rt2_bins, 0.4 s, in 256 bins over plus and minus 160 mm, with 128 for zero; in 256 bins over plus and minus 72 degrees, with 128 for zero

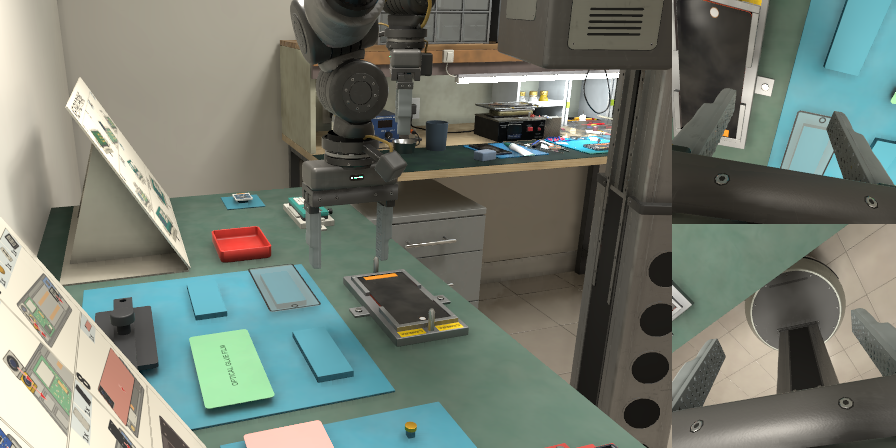R 312 -9 209, 0 0 -100, 0 -100 0, 110. L 390 323 93, 0 0 -100, 93 37 0, 80. Camera 363 1089 390, 5 -95 -32, -100 -6 0

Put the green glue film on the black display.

0 128 128 128 128 128 128 0 188 167 131 128 128 128 70
